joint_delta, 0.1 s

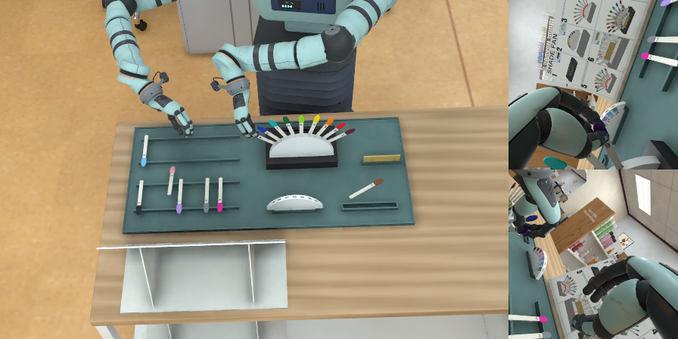R joints 48 79 -36 99 138 -38 -45, 568 -258 185, 38 37 -85, 44 73 52, 25, tips 12 21 104, 20 58 105, 5 58 105. L joints 108 5 -88 75 102 -136 139, 511 -83 141, 17 49 -85, -97 -6 -23, 0, tips 15 -37 103, 19 -49 104, 3 -46 102. Torso joints 215. Base. Camera 1625 192 1605, -56 -14 -82, -17 98 -6

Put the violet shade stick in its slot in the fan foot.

R642476357513366566726502t500499500i500501500m500501500 L518495509493516494498502t500502500i500498500m500497500 B500500500
